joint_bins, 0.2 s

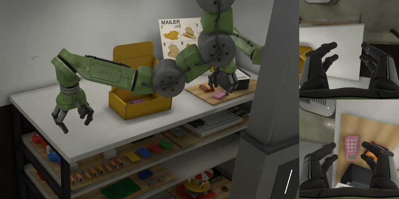R joints 10 -25 58 60 37 -113 9, 429 -262 53, -1 0 -100, 96 30 -1, 64, tips 19 -40 146, 18 40 146, -18 40 147, -18 -40 146. L joints 58 -11 49 64 62 -129 -99, 349 498 110, 21 -17 -96, 3 99 -17, 59, tips 19 37 146, 18 -38 146, -18 -38 146, -18 38 146. Torso joints 819. Base. Camera -764 979 826, 73 -51 -45, -54 -84 8

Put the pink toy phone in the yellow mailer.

128 132 120 124 123 139 122 131 128 128 128 128 128 128 128 128 128 128 128 128 128 128 128 128 128 128 128 120 128 128 128 128 128 128 128 128 128 128 128 128 128 128 128 128
